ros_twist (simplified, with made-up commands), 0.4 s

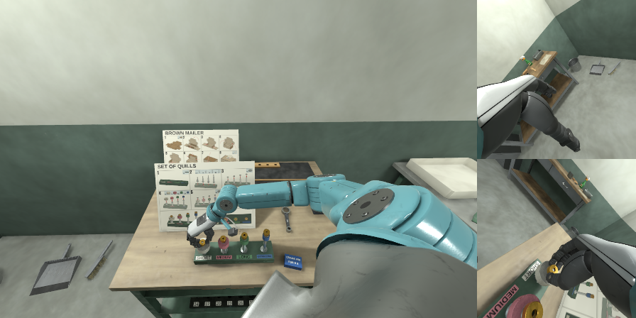R 418 -216 919, -1 0 -100, 59 81 -1, 13, tips 14 32 123, 24 59 124, 6 61 124. L 329 461 1231, 1 0 -100, -87 -50 -1, 96, tips 15 12 123, 21 -106 124, 4 -106 125. Base. Head -46 36. Camera 86 -63 1542, 56 -58 -59, -72 -70 0

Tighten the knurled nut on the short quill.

right_twist: {linear: {x: -0.001, y: -0.001, z: 0.001}, angular: {x: 0.01, y: 0.00, z: -0.30}}
right_gripper: {position: 0.000}
right_thumb: {thumb_x: 0.000, thumb_y: -0.020, thumb_z: 0.008}
right_index: {index_x: 0.002, index_y: 0.008, index_z: 0.003}
right_middle: {middle_x: 0.001, middle_y: 0.002, middle_z: 0.002}
left_twist: {linear: {x: 0.000, y: 0.000, z: 0.000}, angular: {x: 0.00, y: 0.00, z: 0.00}}
left_gripper: {position: 0.096}
left_thumb: {thumb_x: 0.000, thumb_y: 0.000, thumb_z: 0.000}
left_index: {index_x: 0.000, index_y: 0.000, index_z: 0.000}
left_middle: {middle_x: 0.000, middle_y: 0.000, middle_z: 0.000}
cmd_vel: {linear: {x: 0.000, y: 0.000}, angular: {z: 0.000}}
head: {pan: 0.00, tilt: 0.00}
